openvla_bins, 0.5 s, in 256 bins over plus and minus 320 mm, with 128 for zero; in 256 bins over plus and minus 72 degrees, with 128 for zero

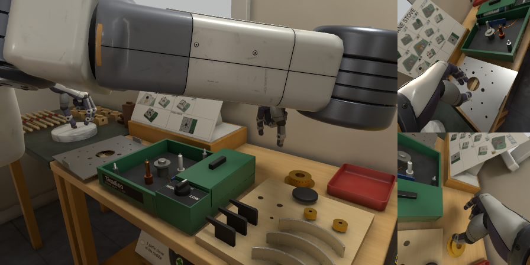R 190 9 742, 3 94 34, -36 -31 88, 48, tips 15 4 124, 15 89 126, 6 43 74, -10 40 66, -22 39 60. L -374 -36 877, 4 94 34, -97 12 -22, 24, tips 15 -27 124, 24 -66 125, 7 -67 125, -10 -40 66, -21 -39 59. Base. Camera 1186, -3 -94 -34

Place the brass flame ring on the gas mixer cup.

158 148 132 128 129 128 127 128 128 128 128 128 128 128 128 128 128 128 128 128 128 128 128 128 128 128 128 128 64 128 128 128 128 128 128 128 128 128 128 128 128 128 128 128 128 128 128
